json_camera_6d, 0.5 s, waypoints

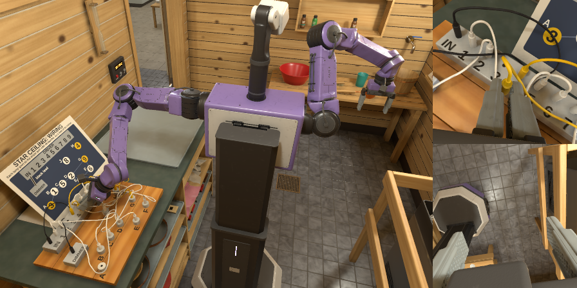R 670 -153 1273, 0 79 62, 97 15 -19, 94. L -514 236 1139, -72 63 29, -22 -60 77, 10. Base. Camera 1023, 1 -79 -62
{"right": {"position": [0.670, -0.153, 1.273], "rotation": [0.242, -0.599, 0.763, 0.970, 0.153, -0.187], "gripper": 0.094}, "left": {"position": [-0.514, 0.236, 1.139], "rotation": [-0.661, -0.487, -0.571, -0.222, -0.600, 0.769], "gripper": 0.010}, "base": [0.000, 0.000, 0.000]}

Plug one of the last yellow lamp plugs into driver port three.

{"right": {"position": [0.670, -0.153, 1.273], "rotation": [0.242, -0.599, 0.763, 0.970, 0.153, -0.187], "gripper": 0.094}, "left": {"position": [-0.557, 0.245, 1.133], "rotation": [-0.660, -0.487, -0.572, -0.223, -0.600, 0.768], "gripper": 0.000}, "base": [0.000, 0.000, 0.000]}
